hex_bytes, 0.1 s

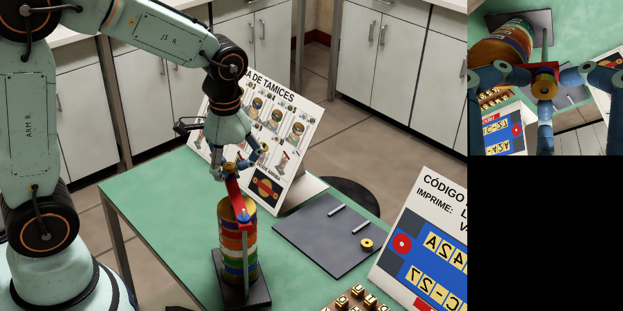R -34 663 851, 1 100 0, 40 0 92, 33, tips 0 -24 133, 21 12 133, -21 12 133. Base. Camera 922, -2 59 81, 100 4 0

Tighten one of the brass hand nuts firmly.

800800800809816582C58800800800800800800800800800800800800
